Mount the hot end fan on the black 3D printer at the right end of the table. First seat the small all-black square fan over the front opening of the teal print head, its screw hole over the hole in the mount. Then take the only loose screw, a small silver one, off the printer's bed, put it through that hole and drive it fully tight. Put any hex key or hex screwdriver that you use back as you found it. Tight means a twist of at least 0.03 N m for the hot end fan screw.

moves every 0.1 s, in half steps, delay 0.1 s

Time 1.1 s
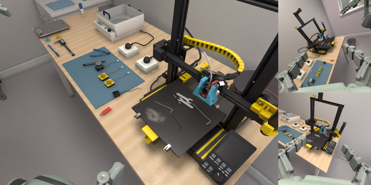C547 R502557260548530582586503449116e493614176 L397551361593525473467525409116e299606351

hold
R501504508500500506500
R501512523502500514500
R501520542502500525500
R501528554502498533500
R498534566500498540500
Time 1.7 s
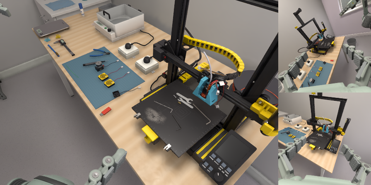C547 R503561269542537583584518449116e494610175 L397551361593525473467525409116e299606351

R495538575500500546460
R490542585498502551460
R487546588496504552460
R483546592493506551500
R480546593491508551460
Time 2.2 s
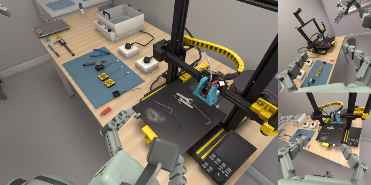C547 R500573292522556580565552445098e504595182 L397551361593525473467525409116e299606351

R476548594489510550460
R472550595488514548460
R470550596488520546465
R468548596485524545500
R466548595482528542500
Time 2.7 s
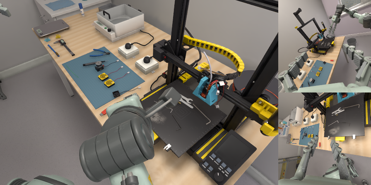C547 R492587318504572569527566430037e522585209 L397551361593525473467525409116e299606351

R465548593481532538500
R464548591479534532500e528516657 Le500500500
R466548589478536530500
R466546584477540526500
R468546582476542523500
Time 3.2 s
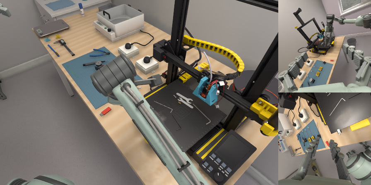C547 R484599340499584554486553417037e529589244 L397551361593525473467525409116e299606351

R467546580477542520500
R468544578476542518500
R469544573476542516500
R470544571475544514500
R473544567474546511500
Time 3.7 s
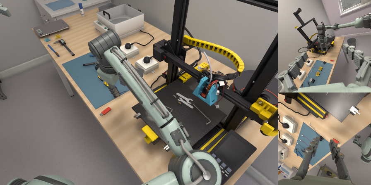C547 R475612361500595532445526420037e521591278 L397551361593525473467525409116e299606351

R473546566475544508500e452484581
R474546561477544507500e454478567
R478546555479544507500e451492564
R482544548483540506500
R486542536486534502500
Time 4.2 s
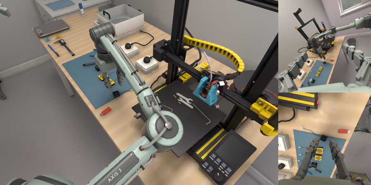C547 R468625378501600508416504447037e507589300 L397551361593525473467525409116e299605351

R491532524490526501500
R495526516494520500500
R499516509498512501500
hold
hold
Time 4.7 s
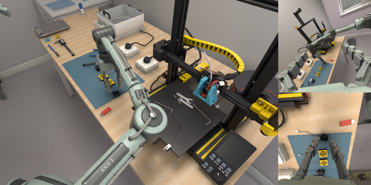C547 R466632383500600500407500464037e499592308 L397551361593525473467525409116e299606351

hold
hold
R500514500
R500528500
R501530497
R501524497500502500500
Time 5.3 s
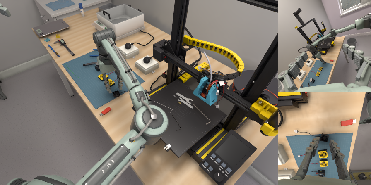C547 R466635383500600500407500464037e500594307 L397551361593525473467525409116e299606351

R500518500
R498516501
R500510500
hold
R500500500
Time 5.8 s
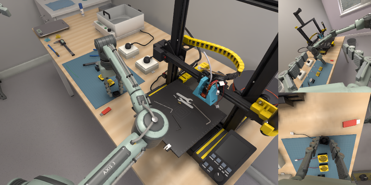C547 R466640382500600500407500465037e500596307 L397551361593525473467525409116e299606351

R500500500500500500490
hold
hold
hold
hold
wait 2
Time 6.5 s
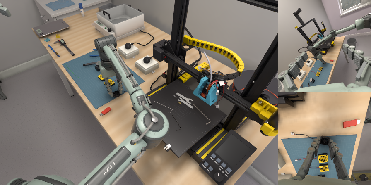C547 R466640382500600500407500464030e500596306 L397551361593525473467525409116e299606351

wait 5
R502480499
R505460496499500498500
R514446491505498490500
R524442488513494481500e520464483
R531440484520492472500e529456472
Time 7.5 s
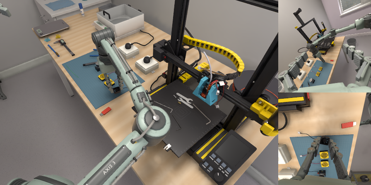C547 R468631381505600503407506463030e501593306 L397551361593525473467525409116e299606351

R536442480524492465500e535444459
R541446476526492462500e536450455
R546448474526492462500
R548450472524494465500
R549454469524494463500
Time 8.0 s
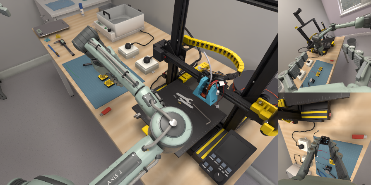C547 R479616375536589528419545463030e510581296 L397551361593525473467525409116e299606351

R552458466523494461500
R555458463525496460500
R556462459524496463500
R559464454523496461500
R564468450523496461500e529502428
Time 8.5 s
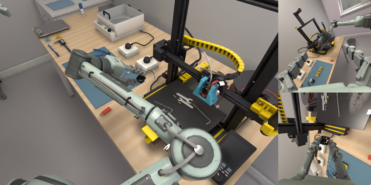C547 R494604365562561549443578474030e519578281 L397551361593525473467525409116e299606351

R566470445521498460500e534508416
R571474439521498460500e529516407
R575480434519500462500
R576488429516500465500
R570494431514502466500
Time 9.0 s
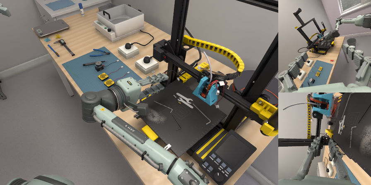C547 R513597348577524560477597491030e527582256 L397551361593525473467525409116e299606351

R561496440510502472500
R551500450508500479500
R540502462505502484500
R527500474503502489500
R515500487
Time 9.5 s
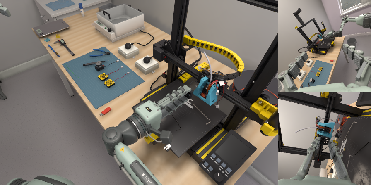C547 R527597334580501560499600499030e528589229 L397551361593525473467525409116e299606351

hold
hold
hold
hold
hold
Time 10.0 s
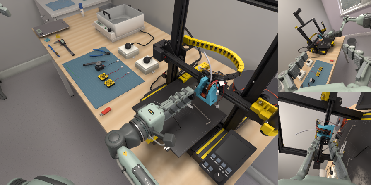C547 R529597333580501560500600499030e527590226 L397551361593525473467525409116e299606351

hold
hold
R510502493499498503500
R523502486496498508500
R528500489494498508500
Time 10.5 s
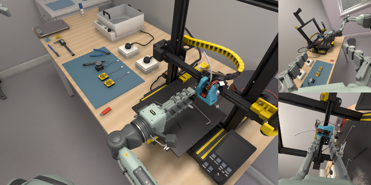C547 R530597332579502561498600498030e527590224 L397551361593525473467525409116e299606351

R525500498496498506500
R520502504
R517502507499500503500
R510500505
R503500503500500500500
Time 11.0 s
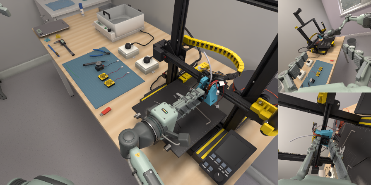C547 R536597332579508561494600495030e525590218 L397551361593525473467525409116e299606351

hold
R498500501
hold
hold
hold
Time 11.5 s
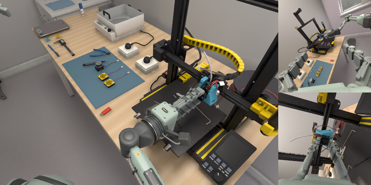C547 R536597332579507561494600495030e525590218 L397551361593525473467525409116e299606351

hold
hold
R502500499
R504500501
R505500503
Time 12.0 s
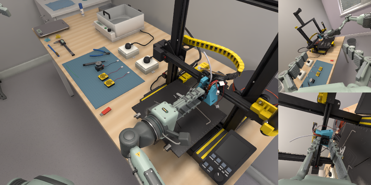C547 R536597332579507561494600495030e525590218 L397551361593525473467525409116e299606351

R506502504
R508502506
R508500506
R506498506
R506500504
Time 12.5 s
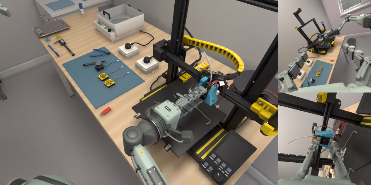C547 R538597334579507561494600495030e526590219 L397551361593525473467525409116e299606351

R505500503
R503500501498502501500
hold
R503502501
hold
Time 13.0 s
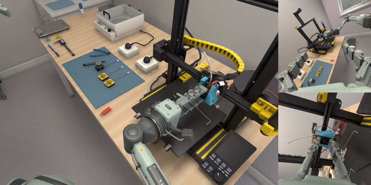C547 R539597334579508560494600495030e526590220 L397551361593525473467525409116e299606351

hold
hold
R503504501500500500516
hold
hold
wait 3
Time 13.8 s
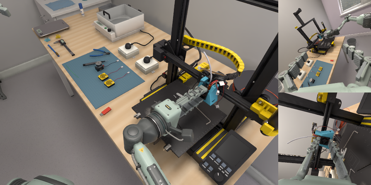C547 R539597334579508561494600495035e526590220 L397551361593525473467525409116e299606351

hold
hold
hold
R499500498
hold
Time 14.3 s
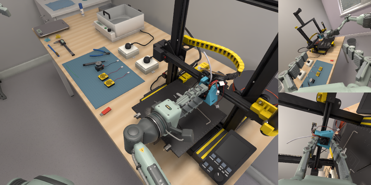C547 R539598334579508560494600495045e526590220 L397551361593525473467525409116e299606351

R494500496
R491500492501500497500
R491502492506500492500
R492504494509500489500
R495502497508500491500
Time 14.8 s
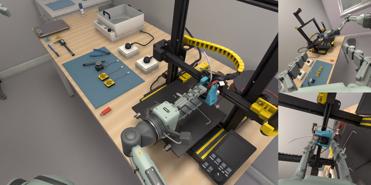C547 R537598333579505561496600497046e526590219 L397551361593525473467525409116e299606351

hold
hold
R500500500500500500472
hold
hold
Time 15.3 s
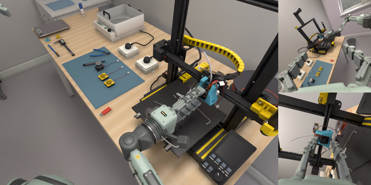C547 R537598332580500561500600500046e526590219 L397551361593525473467525409116e299606351

R497500499
hold
R500500500
hold
hold
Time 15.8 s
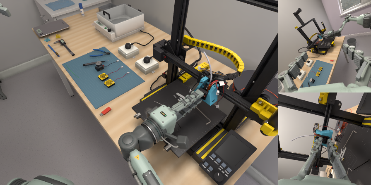C547 R536598332580500561500600500018e526590219 L397551361593525473467525409116e299606351

hold
R503500501
R503500503
R505500503
R506500504
R508500504
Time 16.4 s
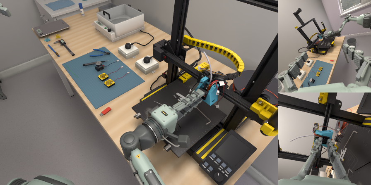C547 R538598333580500561500600500018e526590220 L397551361593525473467525409116e299606351

R506500504
R506500504
hold
R503500503
hold
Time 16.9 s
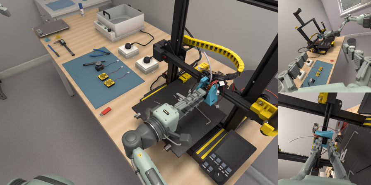C547 R538598333580500561500600500018e526590220 L397551361593525473467525409116e299606351

hold
hold
R503500503500500500500
hold
R500500500
R495500497
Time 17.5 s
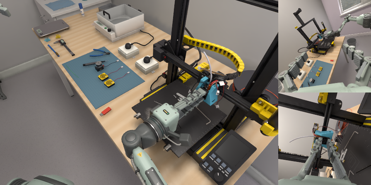C547 R538598333580500560500600500018e526590220 L397551361593525473467525409116e299606351

R486502496497498499500
R476502497494496496500
R473504502484488488500
R478508509472480480500
R481508512469474476500
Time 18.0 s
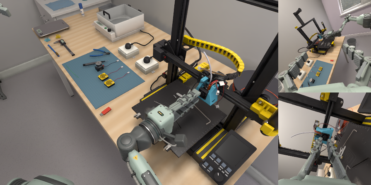C547 R534599333577500564505600494018e526590219 L397551361593525473467525409116e299606351

R482510516469474476500
R483512518469474476500
R485512519471472474500
R487512519471472474500e486504471
R489514518471474476500e490506476
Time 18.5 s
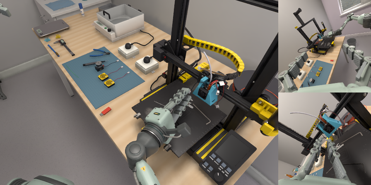C547 R529602338560505580532590470018e522590209 L397551361593525473467525409116e299606351

R489514518473474475500
R491514518472472473500
R492514520472472473500
R494516519474472473500
R494516519474472471500
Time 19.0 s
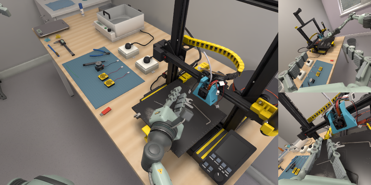C547 R526606344538517591564566461018e520590205 L397551361593525473467525409116e299606351

R495516516474474471500
R495518516476474470500
R497518518475474468500
R499518517475474468500
R499518517475474468500
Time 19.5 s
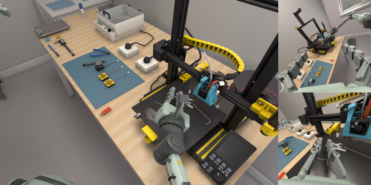C547 R525610348523529593586538467018e521587207 L397551361593525473467525409116e299606351

R502518514477476468500
R504518513477476468500
R506514511481480473500
R505510509485484480500
R506506504492492488500
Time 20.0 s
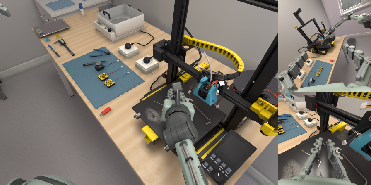C547 R526615352513544589598506483018e524587213 L397551361593525473467525409116e299606351

R502504499496498495500
hold
hold
hold
R500502500
R500506500
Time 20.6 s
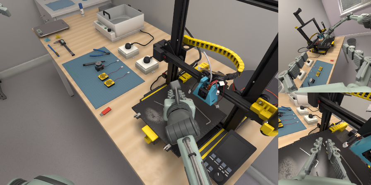C547 R526616352512547587599500486018e524587214 L397551361593525473467525409116e299606351

R500510500
R500508500
R499506498
R497504499
R496502499
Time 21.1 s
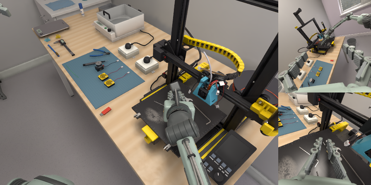C547 R526617352512547588599500486018e524587214 L397551361593525473467525409116e299606351

R494500500500502500500
R491500499500504500500
R491500499500508500500
R489500499498510501500
R489500499500508500500
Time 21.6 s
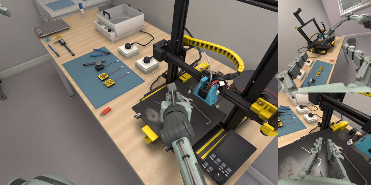C547 R524618352516547587598500482018e524587215 L397551361593525473467525409116e299606351

R489498499500508500500
R489500499500508500500
R492500501500508500500
R494500500501506502500
R496500501501504502500
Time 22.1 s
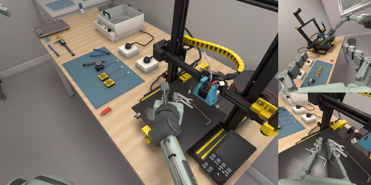C547 R522617352523547585597500474018e525588216 L397551361593525473467525409116e299606351

R496500501500502500500
hold
hold
hold
R500498500500496500500
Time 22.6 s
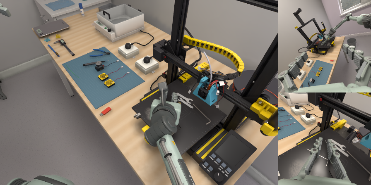C547 R521617352524547585596500473018e525588217 L397551361593525473467525409116e299606351

R503494501502490499500
R506494500502484499500
R509498501502482499500
R507502502502482499500
R509502501504484499500
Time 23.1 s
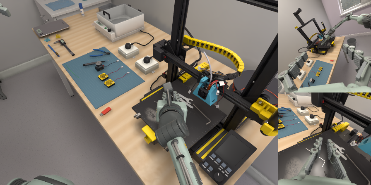C547 R522617352513546588599500485018e524587214 L397551361593525473467525409116e299606351

R507502502504486499500
R504504501502490499500
hold
hold
hold
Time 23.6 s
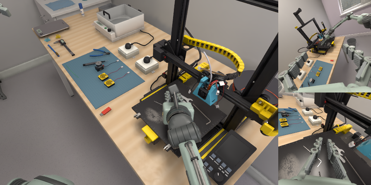C547 R523617353506544590600500494018e524586213 L397551361593525473467525409116e299606351

R500500500500498500500
R504502499501494502500
hold
R503504501500498500500
R500506500
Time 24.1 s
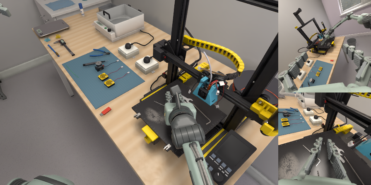C547 R524618352503544590600500497018e523586212 L397551361593525473467525409116e299606351

R500506500
R500506500
R500508500
R500510500
R500500500
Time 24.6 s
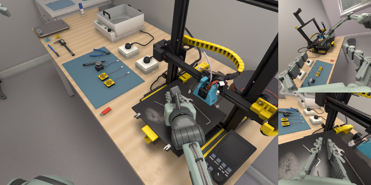C547 R524618353503543590600500497018e523586212 L397551361593525473467525409116e299606351

hold
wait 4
R500502500500500500482
hold
hold
hold
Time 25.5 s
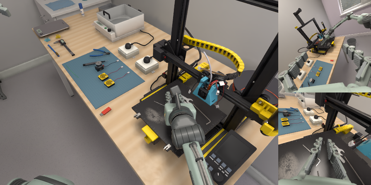C547 R524618353503544590600500497017e523586213 L397551361593525473467525409116e299606351

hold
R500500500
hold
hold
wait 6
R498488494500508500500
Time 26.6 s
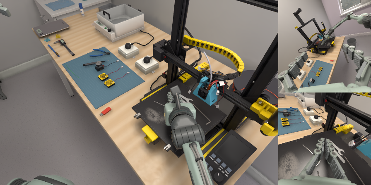C547 R524618352503544590600500497004e523586213 L397551361593525473467525409116e299606351

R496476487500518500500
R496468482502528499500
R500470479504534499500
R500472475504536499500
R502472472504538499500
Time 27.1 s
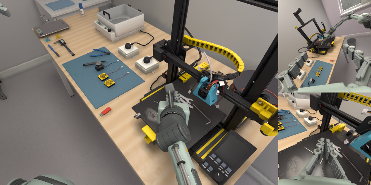C547 R523613349520543588598500478006e523586210 L397551361593525473467525409116e299606351

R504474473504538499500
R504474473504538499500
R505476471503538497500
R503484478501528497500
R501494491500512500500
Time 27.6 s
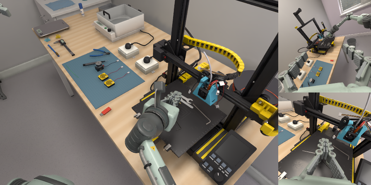C547 R524605341551539577583499445000e524587215 L397551361593525473467525409116e299606351

hold
hold
R498508507498492501513
R496518514497484503500
R496526520497478503500
